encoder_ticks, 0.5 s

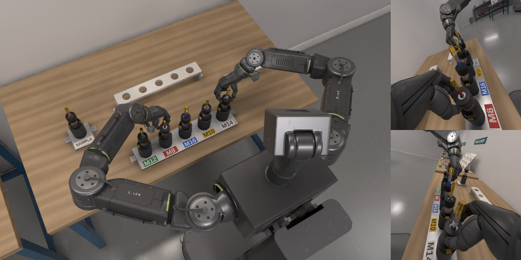R joints 82 55 -93 99 122 -55 -23, 465 -133 149, -39 20 -90, 47 88 0, 30, tips 12 16 104, 20 58 105, 5 59 105, -8 34 53, -18 33 48. L joints 96 55 -109 105 120 -45 -27, 471 138 152, -23 -11 -97, -42 91 0, 17, tips 4 -25 103, 17 -58 105, 4 -52 104, -8 -36 47, -18 -35 42. Torso joints 773. Base. Camera -79 367 1284, 38 -26 -89, -48 -87 5
2980,2670,988,3177,3438,1428,1783,30,12,16,104,20,58,105,5,59,105,-8,34,53,-18,33,48,3144,2670,803,3239,3414,1535,1743,17,4,-25,103,17,-58,105,4,-52,104,-8,-36,47,-18,-35,42,773,0,0,2048

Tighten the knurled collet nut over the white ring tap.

3066,2780,863,3394,3044,1669,2410,14,16,48,93,18,42,100,4,43,99,-8,34,50,-17,33,45,3150,2676,799,3256,3407,1538,1759,0,15,-52,91,18,-39,99,4,-41,99,-9,-35,47,-18,-34,43,772,0,0,2048
